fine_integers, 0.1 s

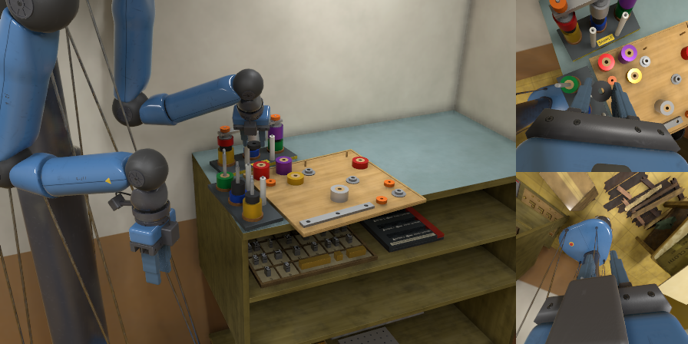R 239 -239 124, 0 0 -100, -15 -99 0, 30. L 311 326 162, -5 48 -88, 100 10 0, 37. Base. Camera 623 -1094 808, -19 87 -46, 98 20 -1
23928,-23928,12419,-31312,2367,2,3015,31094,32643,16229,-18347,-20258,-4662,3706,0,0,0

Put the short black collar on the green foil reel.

23925,-23921,12427,-31312,2366,-5,3015,26503,31947,16207,-17672,-20752,-4489,2920,-23,-13,-4
